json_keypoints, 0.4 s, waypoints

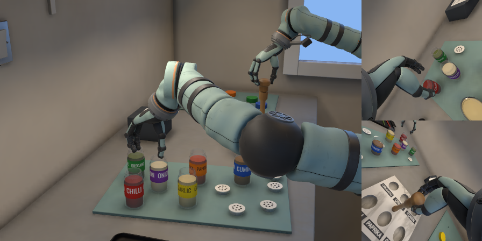R 624 -256 195, -1 -1 -100, 71 70 -1, 32, tips 12 17 105, 20 61 105, 6 61 105. L 696 239 138, 0 0 -100, -100 0 0, 55, tips 12 -5 104, 20 -73 106, 5 -73 105. Base. Camera 162 933 530, 51 -79 -35, -84 -54 -1
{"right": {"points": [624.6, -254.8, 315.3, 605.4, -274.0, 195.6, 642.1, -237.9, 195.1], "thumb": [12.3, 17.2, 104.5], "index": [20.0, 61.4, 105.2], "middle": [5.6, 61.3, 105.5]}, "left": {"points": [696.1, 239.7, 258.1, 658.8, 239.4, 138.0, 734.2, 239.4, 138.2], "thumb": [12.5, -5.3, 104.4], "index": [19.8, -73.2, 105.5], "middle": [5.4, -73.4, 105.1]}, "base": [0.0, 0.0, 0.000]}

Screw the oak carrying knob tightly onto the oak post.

{"right": {"points": [623.6, -254.7, 315.4, 605.9, -252.8, 195.4, 641.4, -257.2, 195.4], "thumb": [14.2, 34.1, 100.5], "index": [18.9, 52.3, 103.2], "middle": [5.2, 52.1, 102.4]}, "left": {"points": [696.4, 239.9, 257.8, 659.2, 239.6, 137.7, 734.1, 239.6, 137.9], "thumb": [12.3, -5.3, 104.0], "index": [19.7, -72.6, 105.1], "middle": [5.4, -73.6, 105.1]}}
